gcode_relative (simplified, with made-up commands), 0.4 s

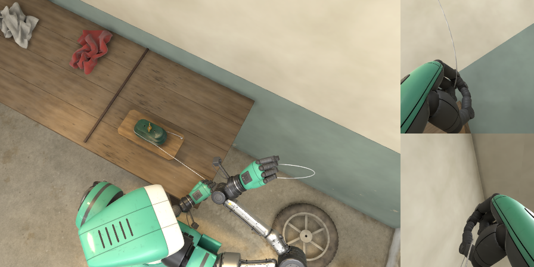R 423 -277 624, 76 -65 -4, 2 -3 100, 0, tips 17 40 106, 19 50 107, 6 45 63, -10 43 56, -22 42 51. L 386 -122 44, 73 -37 -58, -52 26 -81, 0, tips 17 -43 107, 20 -51 108, 7 -45 63, -10 -43 56, -22 -42 51. Base. Camera -7 -182 1776, 32 13 -94, 46 -89 3

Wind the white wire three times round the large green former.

M100 (base) -1.7 1.9 -0.3
